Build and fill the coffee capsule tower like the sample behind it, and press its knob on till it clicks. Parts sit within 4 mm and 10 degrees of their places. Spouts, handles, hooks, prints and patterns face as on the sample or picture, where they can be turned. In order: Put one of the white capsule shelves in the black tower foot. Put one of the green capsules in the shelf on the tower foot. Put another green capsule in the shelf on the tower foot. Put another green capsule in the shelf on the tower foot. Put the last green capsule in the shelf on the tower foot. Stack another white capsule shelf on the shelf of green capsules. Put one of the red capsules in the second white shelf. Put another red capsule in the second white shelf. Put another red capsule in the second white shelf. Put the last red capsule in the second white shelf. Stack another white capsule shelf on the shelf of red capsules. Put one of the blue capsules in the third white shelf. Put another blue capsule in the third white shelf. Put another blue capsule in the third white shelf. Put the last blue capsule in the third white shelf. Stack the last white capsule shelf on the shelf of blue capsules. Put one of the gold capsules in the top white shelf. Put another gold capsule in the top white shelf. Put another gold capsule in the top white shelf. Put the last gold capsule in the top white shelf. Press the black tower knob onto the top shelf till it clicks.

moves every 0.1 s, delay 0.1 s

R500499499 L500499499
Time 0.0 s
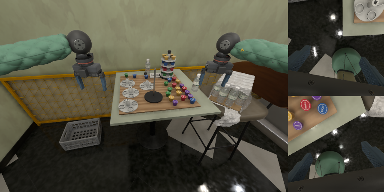C536 R596584389500600500599500486110e677546293 L437580372500600500599500487110e329543311

B501500500
B505500500
L501498499 B510500500
B516500500
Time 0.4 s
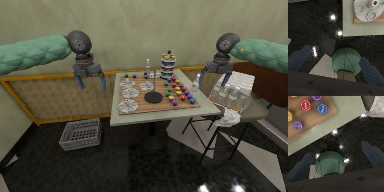C536 R596584390500600500599500486110e677546294 L437580372500600500599500487110e329544311

B521500500
B525500500
B529500500
B533500500
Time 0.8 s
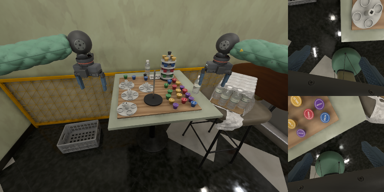C536 R596585390500600500599500486110e676546292 L437580373500600500599500487110e329544310

B535500500
B538500500
B538500500
B539500500
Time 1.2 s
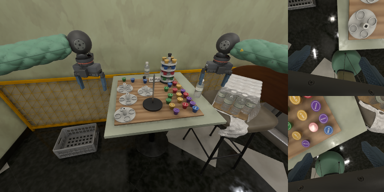C536 R596584390500600500599500486110e676546292 L437580372500600500599500487110e328544309

B538500500
B536500500
B534500500
B532500500
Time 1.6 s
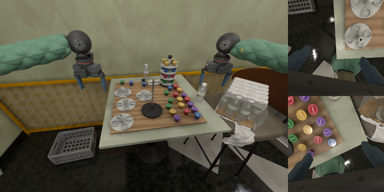C536 R596585389500600500599500486110e676546291 L437580372500600500599500487110e328543309

B529500500
B523500500
B519500500
B514500500
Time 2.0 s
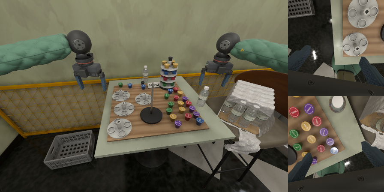C536 R596585389500600499599500486110e676545292 L437580372500600500599500487110e328543309

L500498498 B509500500
hold
hold
hold
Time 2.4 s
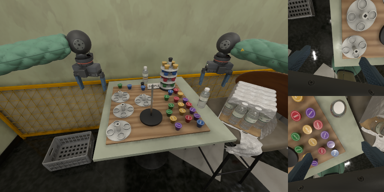C536 R596584389500600500599500486110e677545293 L437580372500600500599500487110e328543310

hold
hold
L505506504503502500460
L511512508506503499460
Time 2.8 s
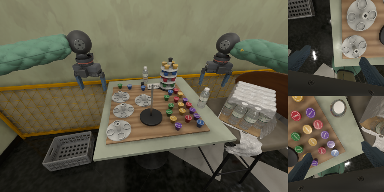C536 R596584389500600500599500486110e676546293 L437580372500600500599500486110e329544311

L516519512510506498460
L519522515513508497460
L520524517515509497469
L521522518515509496500
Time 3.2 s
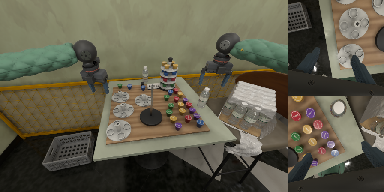C536 R596584389500600500599500486110e676546293 L444589378504599515597500477070e330546313

L522522518515509495500
L523522518516510494500e504510506
L523522519516510494500e505512507
Re497502505 L522521518515509494500e504515507
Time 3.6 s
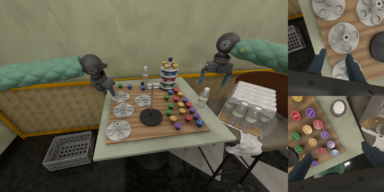C536 R596584389500600500599500486110e676545293 L453599386513593534593500464044e331550315

L523523518515509493500e504518507
Re497501505 L522524517515510493500e503518505
L519525515514509493500
L516524512512508493500
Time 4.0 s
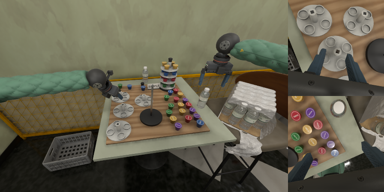C536 R596585389500600500599500486110e676546293 L462609394527583550588500452044e331557316

L512520509509506494500
L507514505506504496500
L503508502
L501502500
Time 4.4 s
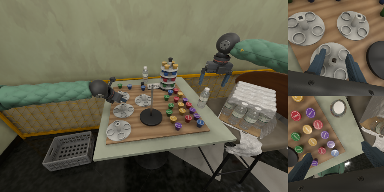C536 R596585389500600500599500486110e676546293 L466617397536575556584500446044e331563316

hold
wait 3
L500497499
hold
hold
